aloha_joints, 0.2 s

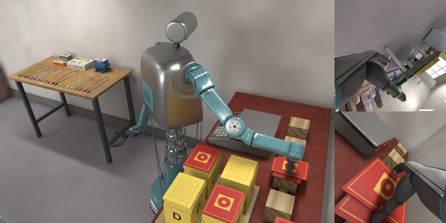R joints 14 53 21 44 82 -80 -91, 356 -627 891, 5 0 -100, 79 61 3, 96, tips 15 -29 113, 21 121 114, 4 122 115. L joints -10 12 -123 27 112 -49 14, -379 236 740, -92 2 39, 39 1 92, 96, tips 15 12 123, 21 -106 124, 4 -106 125. Torso joints 400. Base. Camera -570 -1356 1933, 30 78 -54, 91 -40 -7
[-0.170, 0.210, -2.142, 0.480, 1.958, -0.854, 0.244, 1.00, 0.015, 0.012, 0.123, 0.021, -0.106, 0.124, 0.004, -0.106, 0.125, 0.245, 0.928, 0.366, 0.766, 1.426, -1.400, -1.588, 1.00, 0.015, -0.029, 0.113, 0.021, 0.121, 0.114, 0.004, 0.122, 0.115, 0.400, 0.000, 0.000, 0.000]

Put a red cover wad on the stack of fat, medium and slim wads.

[-0.170, 0.210, -2.143, 0.481, 1.957, -0.854, 0.245, 1.00, 0.015, 0.012, 0.123, 0.021, -0.106, 0.124, 0.004, -0.106, 0.125, 0.259, 0.918, 0.352, 0.783, 1.415, -1.391, -1.566, 1.00, 0.015, -0.027, 0.113, 0.021, 0.120, 0.114, 0.004, 0.120, 0.115, 0.400, 0.000, 0.000, 0.000]
